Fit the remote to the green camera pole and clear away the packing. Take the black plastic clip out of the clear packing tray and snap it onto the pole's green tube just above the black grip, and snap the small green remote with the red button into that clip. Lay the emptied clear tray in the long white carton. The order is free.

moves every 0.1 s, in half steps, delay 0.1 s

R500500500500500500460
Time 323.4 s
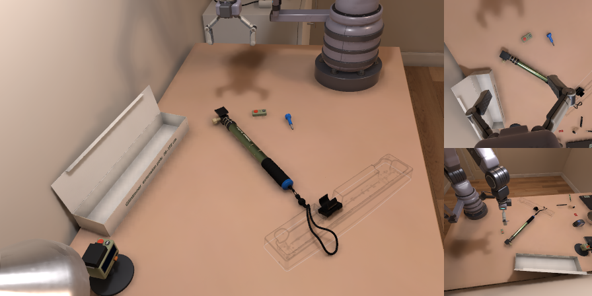C542 R497599458500600500597500477092

R507506487502510500460
R519516466504526500460
R527522453504536500460
R529526449504538502460
R529526449504538502460
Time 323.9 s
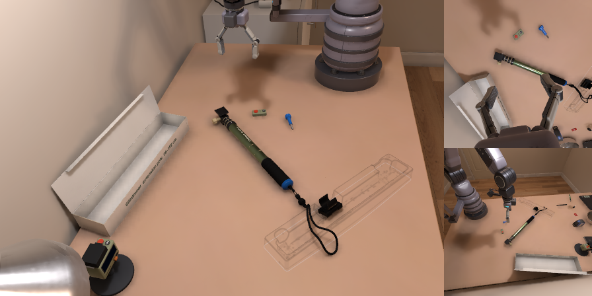C542 R502603451500600503591501458070

R529524449504540502466
R529524451504540504500
R529524451504540504500
R529524449504538504500
R529526449504538504500
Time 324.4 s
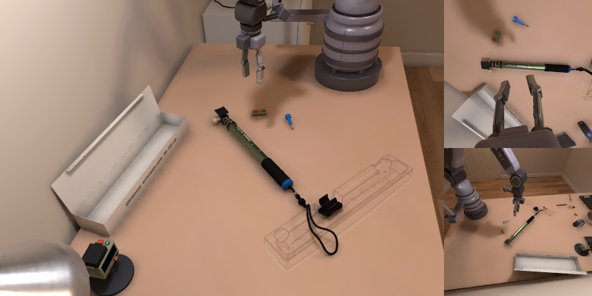C542 R509610437499600507570506429032

R529526449505540506500
R529524451505540506500
R527524451503538506500
R527524449503538506500
R529526449503540508500
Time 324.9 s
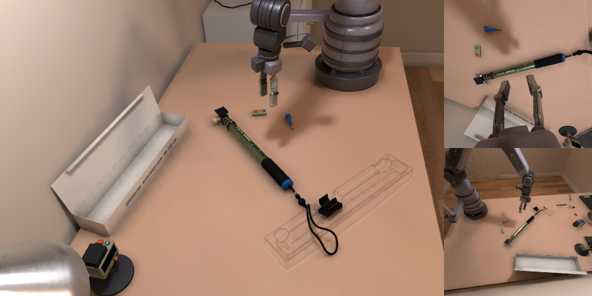C542 R517616423497599512541512409032

R529524451503538508500
R529524451503538508500
R527524449503538510500
R527526449503538510500
R529524451501538510500
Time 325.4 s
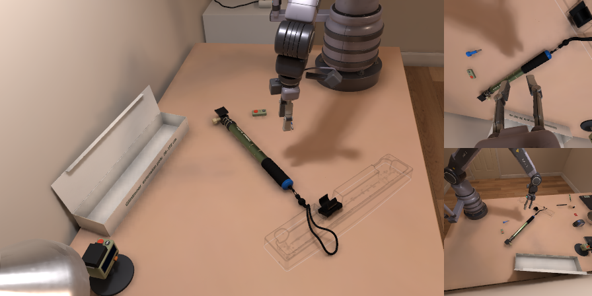C542 R525623410494599516506516402032

R529524451501538510500
R527524449501538510500
R527526449501538512500
R529526449499538512500
R529524449499538512500
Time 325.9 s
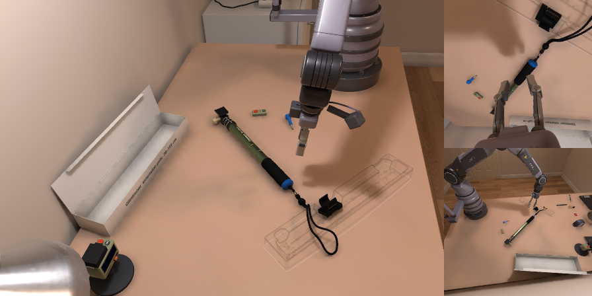C542 R533630396491598520470516406032

R529524451499538512500
R527524451499538512500
R527524451497536512500
R527526449497536514500
R529526449497536514500
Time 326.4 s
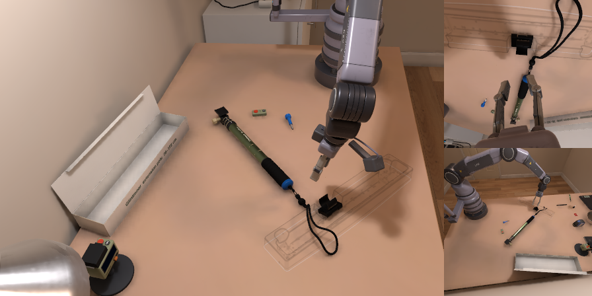C542 R541636383487597522438510422032

R529524449497536514500
R527524449497536514500
R520518464497528510500
R510510483
hold
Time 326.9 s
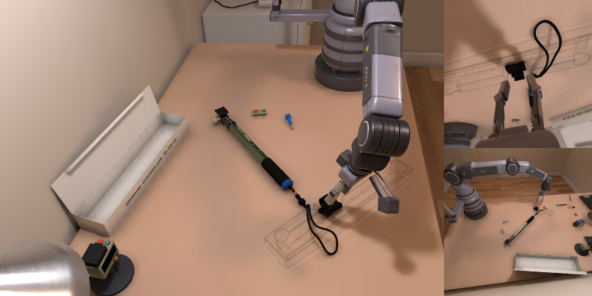C542 R547642372483595525417500444032

R500500500
hold
hold
R498512504
R499530512
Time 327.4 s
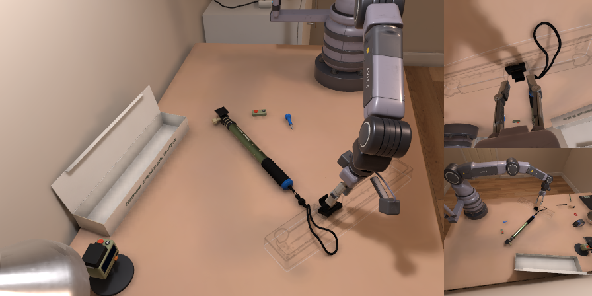C542 R547642372483595525418500443032

R497538514
R495534513
R495526509
R498514504
R500506500
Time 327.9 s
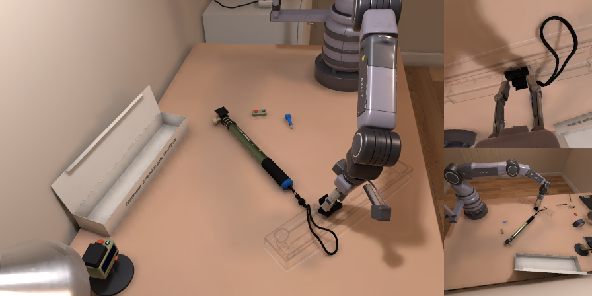C542 R546650375483595525418500443032

hold
hold
R500500500500500500487
hold
hold
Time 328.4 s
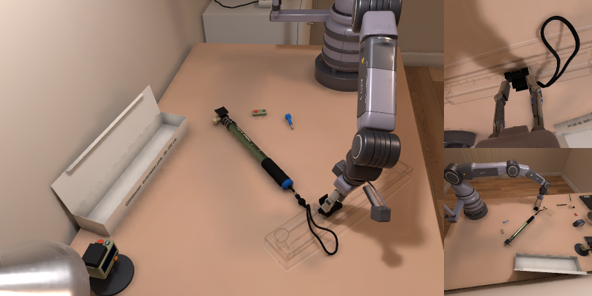C542 R546651375483595525418500443029

hold
hold
R500498500500500500492
hold
R500478500
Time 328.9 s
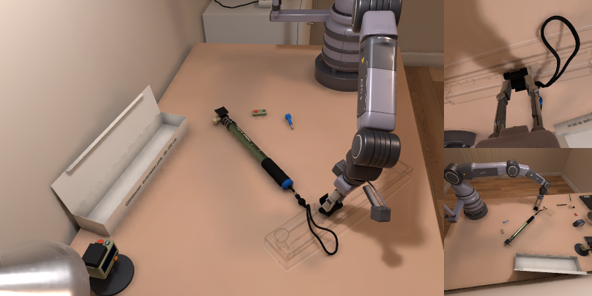C542 R546650375483595525418500443025

R500446500
R500442500
R500470500
hold
hold
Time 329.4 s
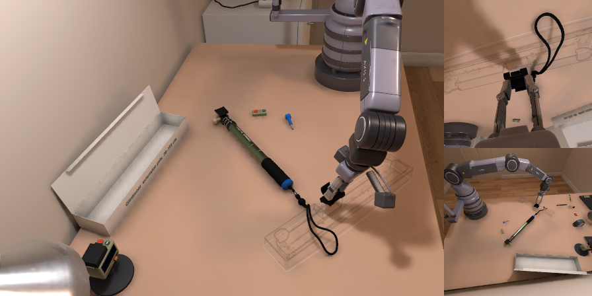C542 R546641375483595525418500443025

R497500512501492486500
R495500525499484474500
R493500531497482468500
R493500531496480466500
R493500531494480466500
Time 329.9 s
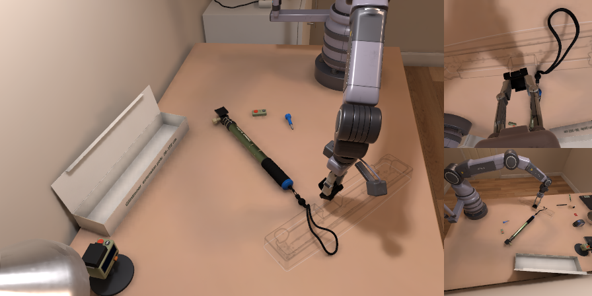C542 R545642380498597523426514435025

R493500529492480467500
R493500531492480467500
R493500531490480467500
R495500531489480469500
R495500529487480469500
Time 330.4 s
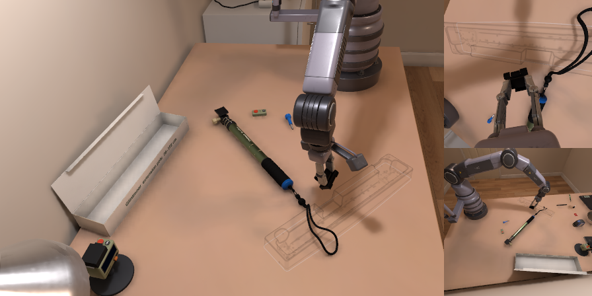C542 R543642388524595518446529421025

R493500529485482469500
R493500529485482469500
R493500529483482470500
R495504529481482470500
R495504527481484472500
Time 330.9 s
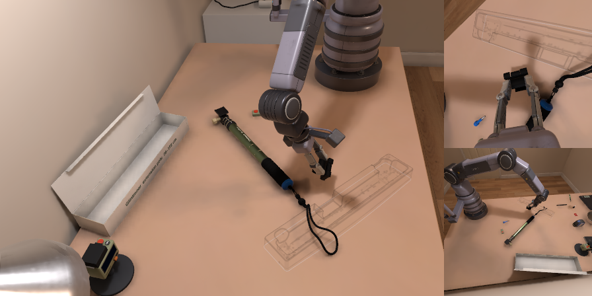C542 R542642395548587511469528409025

R495506527479484472500
R495508525477484472500
R494512523477484472500
R496518521475486472500
R496524517475488474500
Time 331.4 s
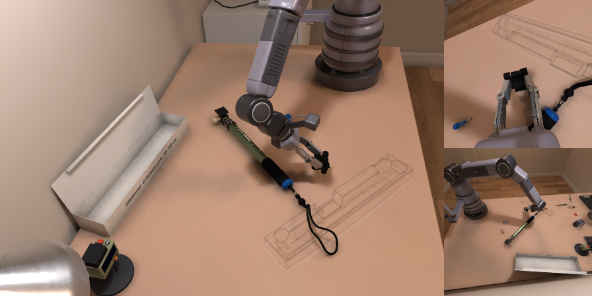C542 R540644402568573503489514402025

R497536512480490480500
R499544510484492486500
R499538506491496491500
R500524502
R500512500
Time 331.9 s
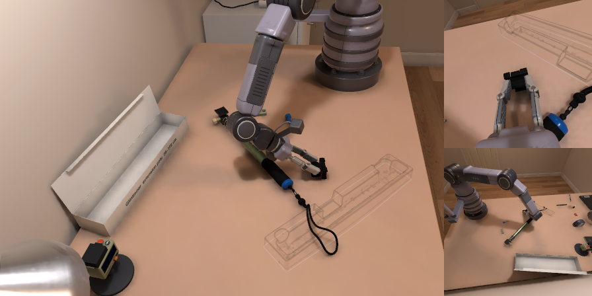C542 R540653405578562498497501400025

hold
hold
R502506500500500502531
hold
hold
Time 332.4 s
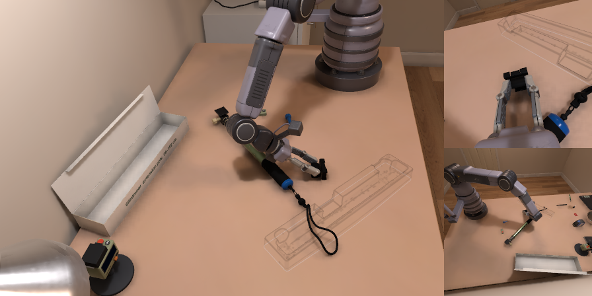C542 R540654405579562498497501400027

hold
hold
hold
hold
hold
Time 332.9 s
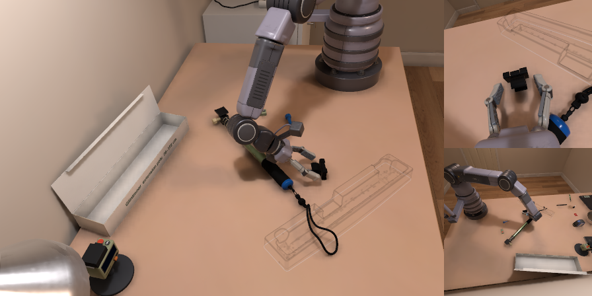C542 R540654405578562498497501400056

R496492500500500504500
R488478501501500508500
R490474501502498518500
R502482500503498528500
R512486501504498534500
R512488503504498536500
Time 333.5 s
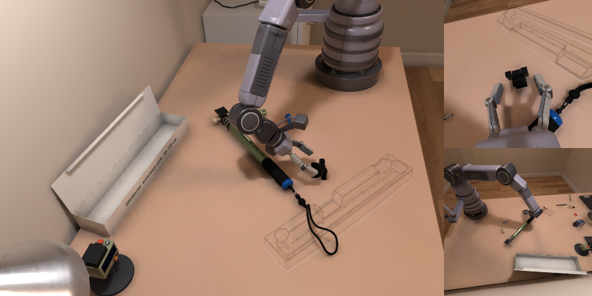C542 R539650405570572500497502400056

R512490501504498538500
R514492501504498538500
R514492501504498538500
R514492501504498538500
R512492501504498538500
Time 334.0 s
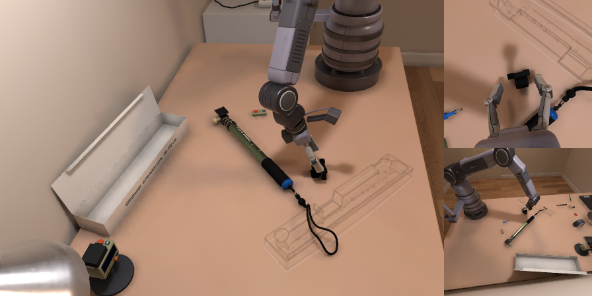C542 R542647405541591503498504400056

R512494501502498538500
R514496501502500538500
R514498501502500536500
R512500501502498536500
R512502501500498536500
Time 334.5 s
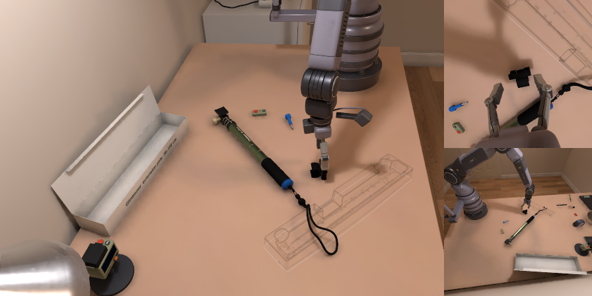C542 R546646405508600505497505400056

R512504501500498534500
R512506501499500530500
R510506499499500530500
R510508499499500530500
R510510501499500532500
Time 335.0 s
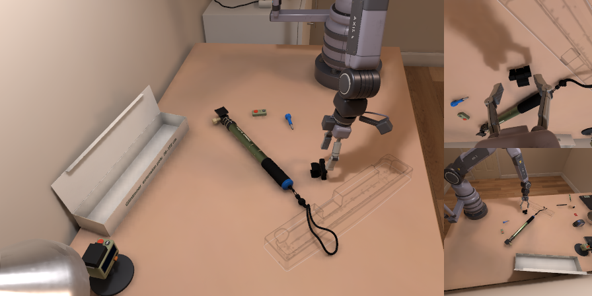C542 R549647405478597504497504400056

R510512503500500534500
R512510499498498536500
R512510499498498538500
R508508499497498530500
R504504498
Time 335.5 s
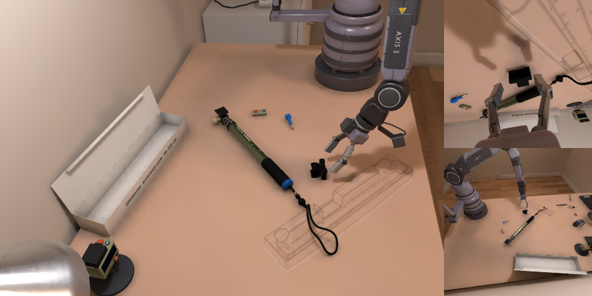C542 R552650405448586502498501400056

hold
hold
hold
R496514498500502500500
R492526497
R490526497
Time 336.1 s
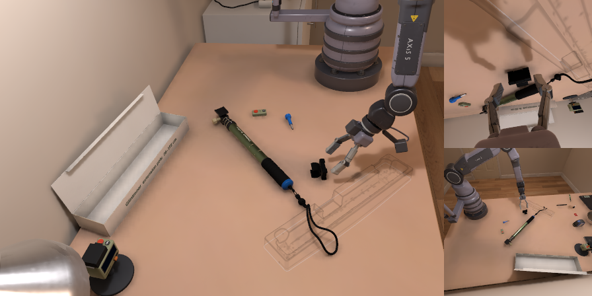C542 R552651405443582501497500400056

R490520499
R492512501
R494506501
hold
hold
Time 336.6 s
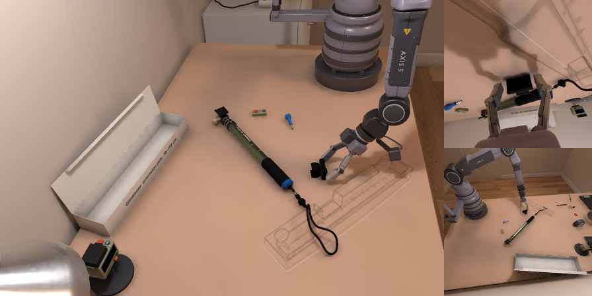C542 R550656404443582502497500400056

R502500500500500500480
hold
R500500500
hold
hold
